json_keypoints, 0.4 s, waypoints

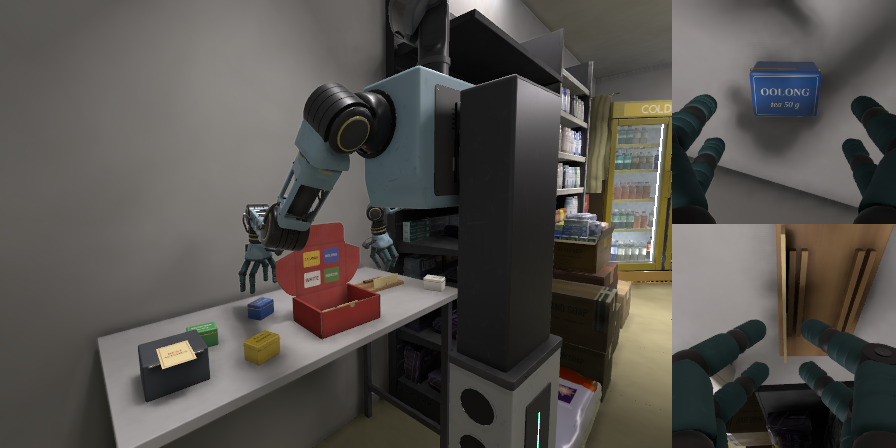R 485 -308 99, 0 -25 -97, 100 -1 0, 24, tips 19 -20 131, 19 20 131, -19 20 131, -19 -20 131. L 567 185 108, 4 2 -100, -47 88 0, 95, tips 19 56 131, 19 -56 131, -19 -56 131, -19 56 131. Base. Camera -344 564 398, 79 -60 -11, -61 -79 -3
{"right": {"points": [484.7, -278.2, 215.5, 462.6, -308.0, 99.3, 506.4, -308.6, 99.4], "thumb": [18.6, -20.1, 130.8], "index": [18.6, 19.9, 131.2], "middle": [-18.6, 19.7, 130.9], "ring": [-18.6, -19.9, 130.7]}, "left": {"points": [563.1, 183.2, 227.8, 540.4, 236.1, 107.9, 594.2, 134.5, 108.0], "thumb": [18.6, 55.6, 131.0], "index": [18.6, -55.7, 131.1], "middle": [-18.6, -55.7, 131.1], "ring": [-18.6, 55.6, 131.1]}, "base": [0.0, 0.0, 0.000]}

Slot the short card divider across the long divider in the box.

{"right": {"points": [485.0, -276.3, 200.5, 469.3, -307.2, 84.6, 500.4, -307.4, 84.6], "thumb": [18.6, -14.1, 128.8], "index": [18.6, 8.9, 128.2], "middle": [-18.6, 9.7, 127.9], "ring": [-18.6, -9.9, 127.7]}, "left": {"points": [563.1, 183.4, 227.8, 540.2, 236.3, 107.8, 594.3, 134.4, 108.0], "index": [18.6, -55.6, 131.2], "middle": [-18.6, -55.6, 131.2], "ring": [-18.6, 55.5, 131.2]}}
